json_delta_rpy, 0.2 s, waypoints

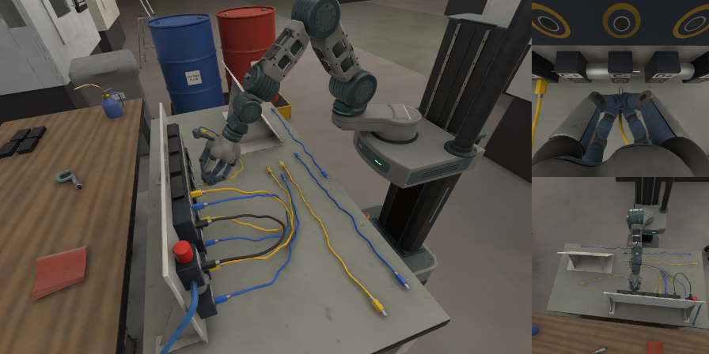R 722 -21 97, 58 2 -81, -55 -73 -41, 1, tips 0 -6 158, 10 0 159, 0 14 160, -14 0 160. Base. Camera 693 653 632, -18 -74 -65, -96 28 -6

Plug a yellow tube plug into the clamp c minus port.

{"arm": {"position": {"x": 10.1, "y": 0.3, "z": 1.9}, "rotation": {"roll": 0.0, "pitch": 0.0, "yaw": 0.5}, "grip": 0.00, "thumb": {"thumb_x": 0.0, "thumb_y": 27.7, "thumb_z": -19.2}, "index": {"index_x": -40.6, "index_y": 0.0, "index_z": -32.7}, "middle": {"middle_x": 0.0, "middle_y": -43.1, "middle_z": -33.9}, "ring": {"ring_x": 43.6, "ring_y": 0.0, "ring_z": -34.4}}}
